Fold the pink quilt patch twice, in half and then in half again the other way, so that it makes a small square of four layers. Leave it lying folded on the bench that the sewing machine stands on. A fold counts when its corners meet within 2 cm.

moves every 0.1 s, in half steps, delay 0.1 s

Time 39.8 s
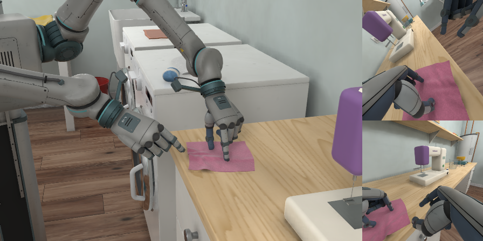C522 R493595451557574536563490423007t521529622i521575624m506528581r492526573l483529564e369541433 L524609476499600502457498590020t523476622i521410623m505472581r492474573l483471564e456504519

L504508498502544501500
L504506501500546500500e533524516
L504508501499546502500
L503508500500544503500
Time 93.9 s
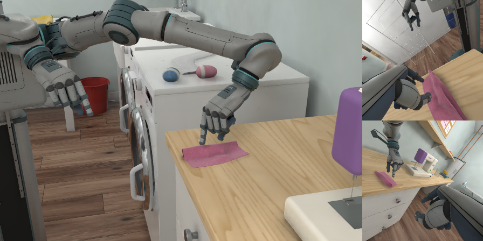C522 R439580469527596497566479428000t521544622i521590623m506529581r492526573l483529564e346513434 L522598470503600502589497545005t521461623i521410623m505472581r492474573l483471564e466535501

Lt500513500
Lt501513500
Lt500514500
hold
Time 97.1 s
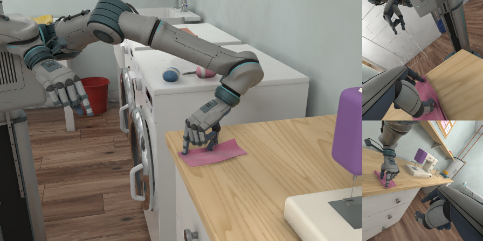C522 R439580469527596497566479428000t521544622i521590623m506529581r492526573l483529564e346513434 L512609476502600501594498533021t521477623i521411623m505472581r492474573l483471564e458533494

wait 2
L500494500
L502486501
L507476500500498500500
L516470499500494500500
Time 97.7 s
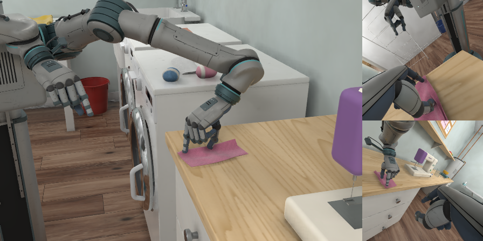C522 R439580469527596497566479428000t521544622i521590623m506529581r492526573l483529564e346513434 L512607476502600501594498533021t521477623i521410623m505472581r492474573l483471564e458532495

L531472495500490500500
L543480492498486499500
L542488493498486499500
L531492495500490500500
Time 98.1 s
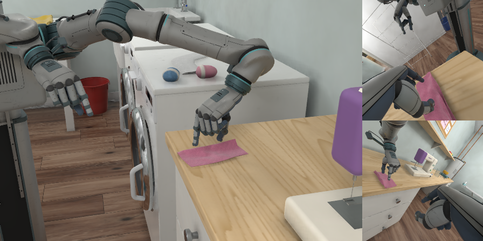C522 R439580469527596497566479428000t521544622i521590623m506529581r492526573l483529564e346513434 L519602475502600501591497541021t521477623i521410623m505472581r492474573l483471564e462533498

L514496498
L503498500500498500500
hold
L500500500
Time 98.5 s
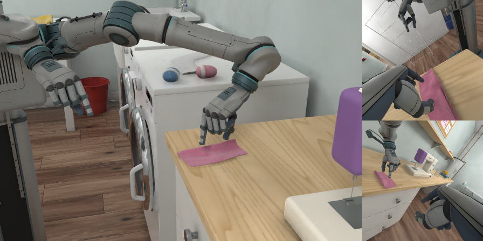C522 R439580469527596497566479428000t521544622i521590623m506529581r492526573l483529564e346513434 L522601474502600501590498544021t521477623i521410623m505472581r492474573l483471564e466536501

L502502501
L507504510500504500500
L515508521500506500500
L522512528500508500500e518522516
L524514532500510500500e521534512
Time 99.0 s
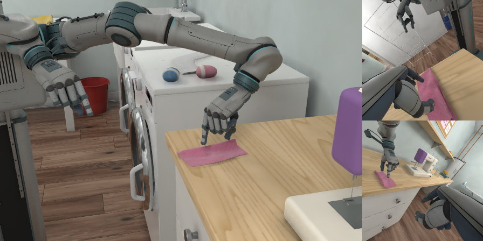C522 R439580469527596497566479428000t521544622i521590623m506529581r492526573l483529564e346513434 L524602476502600501591497542021t521477623i521410623m505472581r492474573l483471564e467537502

L517520524499508502500e513532509
L505524514499506502500e506520505
L499524509
L497520508
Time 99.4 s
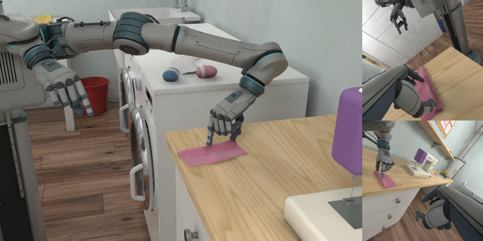C522 R440580469527596497566479428000t521544622i521590623m506529581r492526573l483529564e346513434 L527606482501600501593498536021t521477623i521410623m505472581r492474573l483471564e471543505

L498514503
L499510502
hold
L500506500
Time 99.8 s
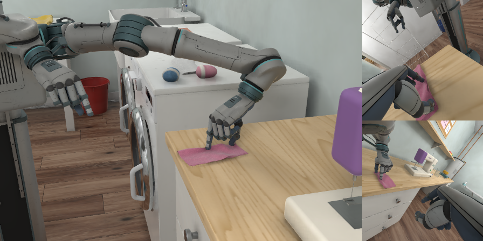C522 R439580469527596497566479428000t521544622i521590623m506529581r492526573l483529564e346513434 L527609483502600501593498536021t521477623i521410623m505472581r492474573l483471564e470544504

L500506500500500500500
hold
hold
L500498500
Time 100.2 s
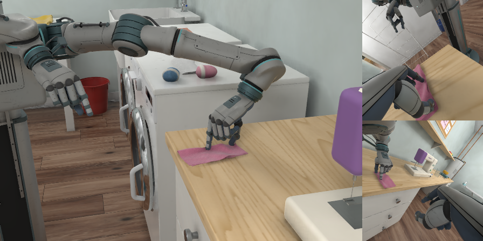C522 R439580469527596497566479428000t521544622i521590623m506529581r492526573l483529564e346513434 L527609483502600501593498536021t521477622i521410623m505472581r492474573l483471564e470544504

L500490500
L496480495500498500500
L494474488500496500500
L486474475500494500500
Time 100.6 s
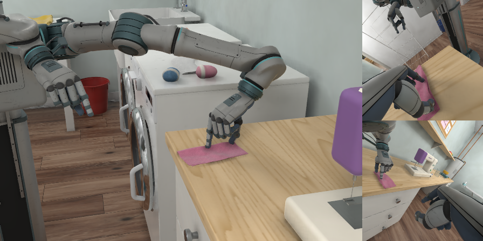C522 R440580469527596497566479428000t521544622i521590623m506529581r492526573l483529564e346513434 L526607482502600501593498536021t521477623i521410623m505472581r492474573l483471564e469542503

L479482468500492500500
L481488469501492498500
L486494478501494498500
L494498488
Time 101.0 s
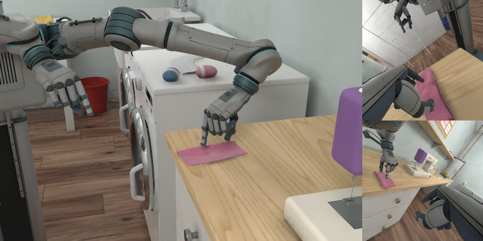C522 R439580469527596497566479428000t521544622i521590623m506529581r492526573l483529564e346513434 L523603476503600501591497541021t521477623i521410623m505472581r492474573l483471564e465539499

hold
hold
hold
L500512497500504500500
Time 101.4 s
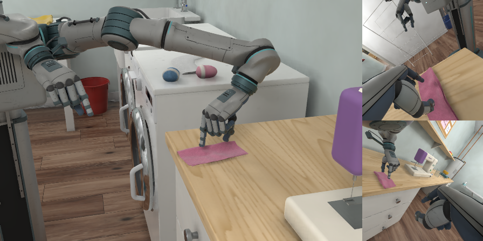C522 R440580469527596497566479428000t521544622i521590623m506529581r492526573l483529564e346513434 L522603475503600501591497542021t521477623i521410623m505472581r492474573l483471564e465538499

L499524494500506500500
L501528496500504500500
L501526498
L500520500
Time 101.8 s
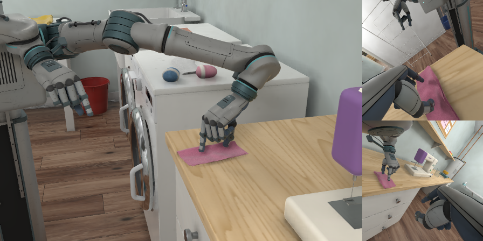C522 R440580469527596497566479428000t521544622i521590623m506529581r492526573l483529564e346513434 L522607474503600501592497540021t521477623i521410623m505472581r492474573l483471564e465541499

L500512500
L500506500
L500504500
hold
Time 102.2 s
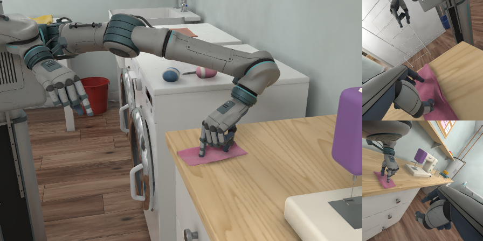C522 R439580469527596497566479428000t521544622i521590623m506529581r492526573l483529564e346513434 L522609474503600501592497540021t521477623i521411623m505472581r492474573l483471564e466543498

hold
Lt500497500i500506501
hold
hold
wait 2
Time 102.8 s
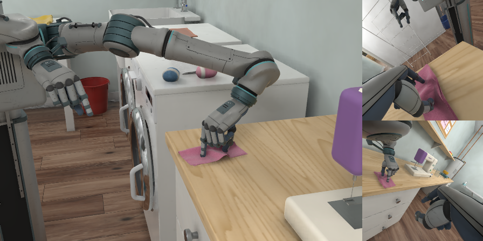C522 R439580469527596497566479428000t521544622i521590623m506529581r492526573l483529564e346513434 L522609474503600501592497540017t521475623i521415623m505472581r492474573l483471564e466543498

Li500501500
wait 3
Lt500495500i500507501
Li500513500
hold
Li500510500
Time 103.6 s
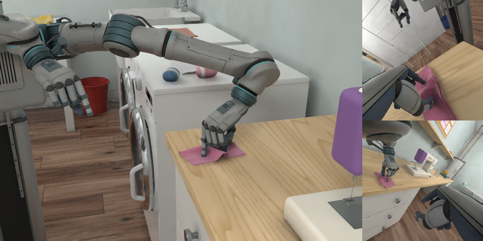C522 R439580469527596497566479428000t521544622i521590623m506529581r492526573l483529564e346513434 L522609474503600501592497540011t521472623i521420624m505472581r492474573l483471564e466543498

Li500509499
hold
Li500504500
Li500502500
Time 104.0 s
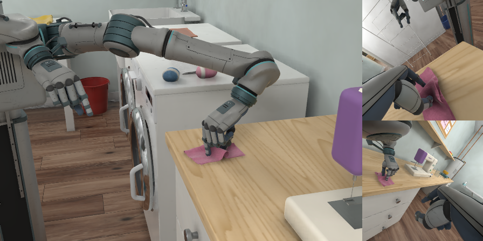C522 R439580469527596497566479428000t521544622i521590623m506529581r492526573l483529564e346513434 L522609474503600501592497540003t521470623i521431623m505472581r492474573l483471564e466543498

hold
Li499500500
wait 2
Lt500492500i501506499
Li501509499
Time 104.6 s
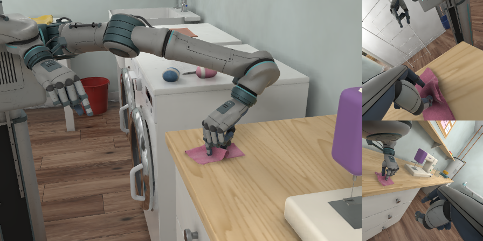C522 R439580469527596497566479428000t521544622i521590623m506529581r492526573l483529564e346513434 L522609474503600501592497540002t521469623i521432623m505472581r492474573l483471564e466543498

hold
Li500507499
Li499507498
hold
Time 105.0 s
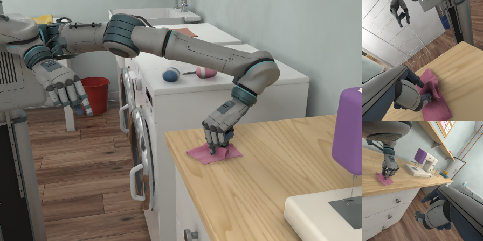C522 R439580469527596497566479428000t521544622i521590623m506529581r492526573l483529564e346513434 L522609474503600501592497540000t521462623i522441622m505472581r492474573l483471564e466543498

hold
hold
L500504500500502500500
hold
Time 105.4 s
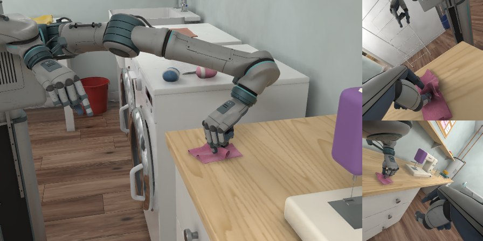C522 R439580469527596497566479428000t521544622i521590623m506529581r492526573l483529564e346513434 L522609474503600501592497540000t521462623i521446621m505472581r492474573l483471564e466543498

hold
L500498500
L500490500500498503500
L498478499498498506500
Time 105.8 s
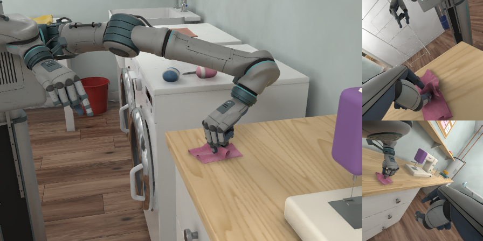C522 R439580469527596497566479428000t521544622i521590623m506529581r492526573l483529564e346513434 L522609474503600501592497539000t521462623i521446621m505472581r492474573l483471564e465543498

L498468499495498506500
L497460498493496513500
L494458495492492519500
L494464495490484520500
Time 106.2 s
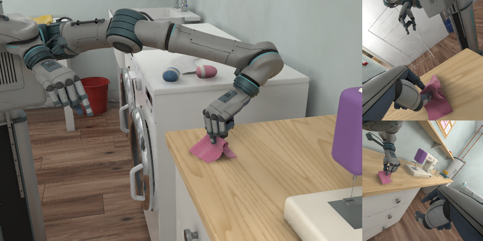C522 R439580469527596497566479428000t521544622i521590623m506529581r492526573l483529564e346513434 L521601473495600498591505542000t521462623i521446621m505472581r492474573l483471564e467540501

L493472493490478517500
L494480488489472515500
L497486488490468510500
L497490488493466507500
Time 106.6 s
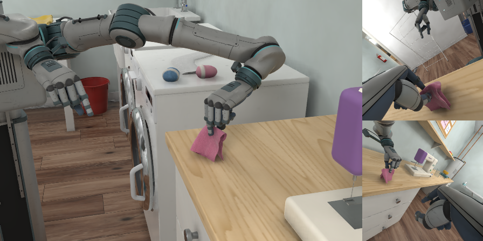C522 R439580469527596497566479428000t521544622i521590623m506529581r492526573l483529564e346513434 L519595471485598488580520556000t521462623i521446621m505472581r492474573l483471564e469538504

L497492488493466507500e475496472
L498492486493464507500e474500471
L499492487494464505500
L498492489494468505500
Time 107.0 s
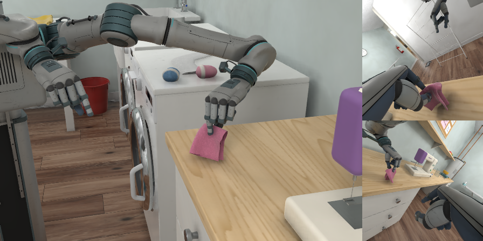C522 R439580469527596497566479428000t521544622i521590623m506529581r492526573l483529564e346513434 L519594468484596479562527574000t521462623i521446621m505472581r492474573l483471564e464536499

L498492489494470505500
L499496492496478505500
L499498494498486503500
L500498497499492502500
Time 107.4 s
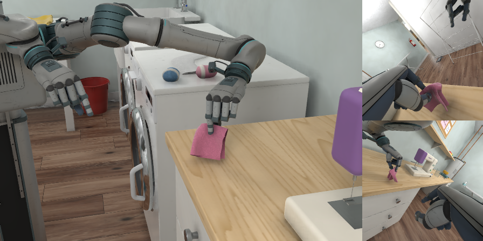C522 R439580469527596497566479428000t521544622i521590623m506529581r492526573l483529564e346513434 L519592465485595472545532584000t521462623i521446621m505472581r492474573l483471564e459536494

hold
hold
hold
L502508504496500502500
L505514511492500504500
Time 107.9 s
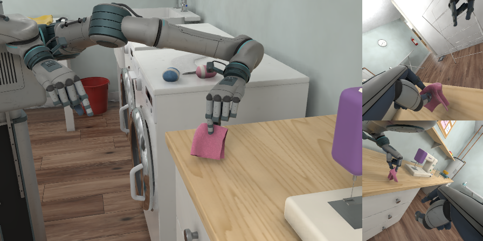C522 R439580469527596497566479428000t521544622i521590623m506529581r492526573l483529564e346513434 L519592465485595471543532585000t521462623i521446621m505472581r492474573l483471564e458536493

L509520519489500505500
L512522524488500506500
L516520529492500504500
L517516532496500502500
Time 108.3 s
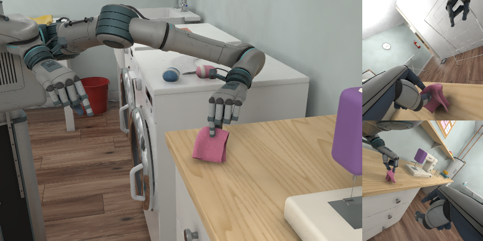C522 R439580469527596497566479428000t521544622i521590623m506529581r492526573l483529564e346513434 L520596468482592464541540582000t521462623i521446621m505472581r492474573l483471564e462537497

L515514533e528496530
L517516534499500502500e524496532
R500500500 L517516534
L517520532
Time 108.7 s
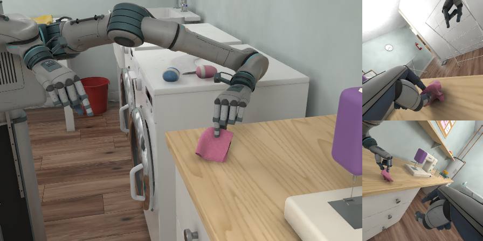C522 R439580469527596497566479428000t521544622i521590623m506529581r492526573l483529564e346513434 L524599476481591462541542581000t521462623i521446621m505472581r492474573l483471564e468537503

L516522529
L515520531501500498500
L515518528
L513516527503500500500
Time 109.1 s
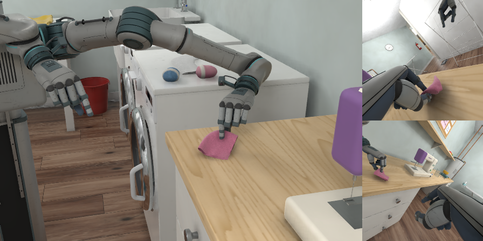C522 R440580469527596497566479428000t521544622i521590623m506529581r492526573l483529564e346513434 L527603482481591462541542581000t521462623i521446621m505472581r492474573l483471564e472540508

L509510519
L506504512501500498500
L504502505
hold
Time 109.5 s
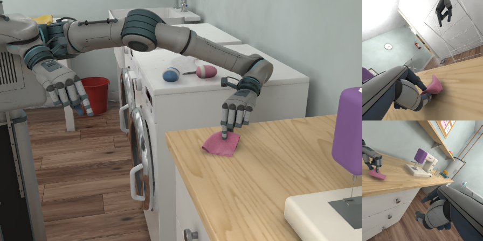C522 R440580469527596497566479428000t521544622i521590623m506529581r492526573l483529564e346513434 L530606487482591464541541581000t521462623i521446621m505472581r492474573l483471564e475542511

hold
Lt500508500i500495502
Lt501514500
Lt500514500i500487503
hold
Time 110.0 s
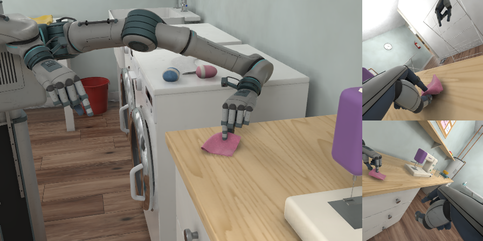C522 R439580469527596497566479428000t521544622i521590623m506529581r492526573l483529564e346513434 L530606487482591464541541581000t521468623i521442622m505472581r492474573l483471564e475542512

Li500491501
Li500491501
Li500491501
Li500491500
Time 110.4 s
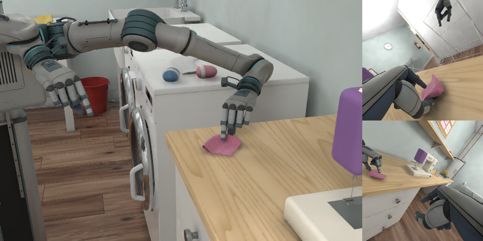C522 R439580469527596497566479428000t521544622i521590623m506529581r492526573l483529564e346513434 L530606487482591464541541581011t521477623i521430624m505472581r492474573l483471564e475542511

Li500491500
Li500491500
Li500491500
Li500491499
